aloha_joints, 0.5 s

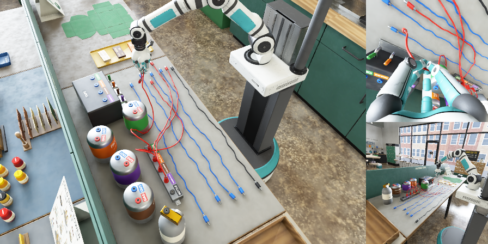R joints 25 39 80 0 61 -92, 629 -259 249, 0 0 -100, 40 92 0, 3, tips 0 -10 146, 3 -1 148, 8 9 148, -4 6 150, -8 -3 146. Torso joints 747. Base. Camera 1008 910 1285, -30 -56 -78, -88 47 0
[0.430, 0.680, 1.400, 0.005, 1.063, -1.597, 0.02, 0.000, -0.010, 0.146, 0.003, -0.001, 0.148, 0.008, 0.009, 0.148, -0.004, 0.006, 0.150, -0.008, -0.003, 0.146, 0.747, 0.000, 0.000, 0.000]

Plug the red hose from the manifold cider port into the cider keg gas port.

[0.467, 0.788, 1.322, 0.006, 1.028, -1.714, 0.16, 0.000, 0.011, 0.132, -0.028, 0.009, 0.124, -0.013, -0.018, 0.123, 0.017, -0.024, 0.123, 0.021, 0.007, 0.123, 0.748, 0.000, 0.000, 0.000]
